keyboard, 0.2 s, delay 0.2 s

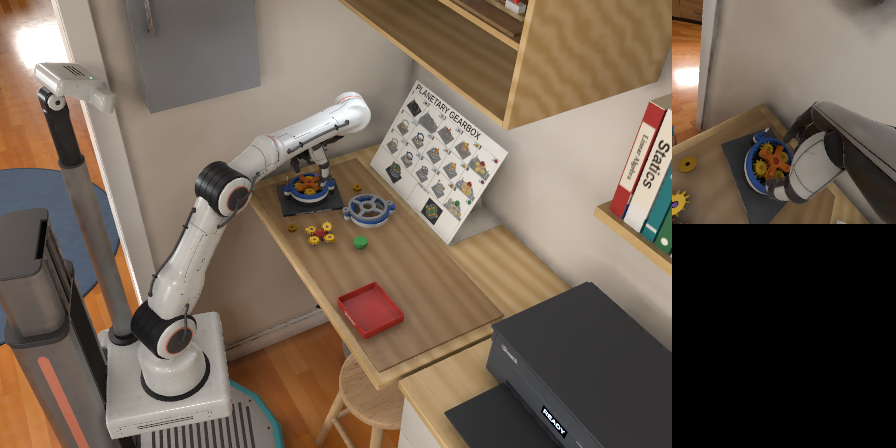R -68 1150 1503, -1 100 0, -73 -1 68, 50, tips 21 17 177, 21 115 178, 9 62 105, -14 57 92, -31 56 82. Base. Camera 1245, 1 67 75, 100 -1 0

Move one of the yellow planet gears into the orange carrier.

> d4 f2 s12 little 1 -1 1
